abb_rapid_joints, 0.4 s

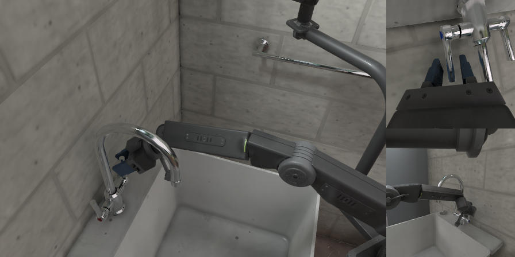R joints 50 66 37 47 34 -51, 514 -544 972, 78 -29 -56, 42 90 11, 38. Camera 601 86 1718, -31 -64 -71, -90 43 1
MoveAbsJ [49.7,66.3,36.7,46.6,33.9,-50.9], vmax, fine, tool0;
g_MoveTo 37.6;

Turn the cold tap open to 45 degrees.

MoveAbsJ [49.6,67.6,34.4,47.0,34.0,-50.6], vmax, fine, tool0;
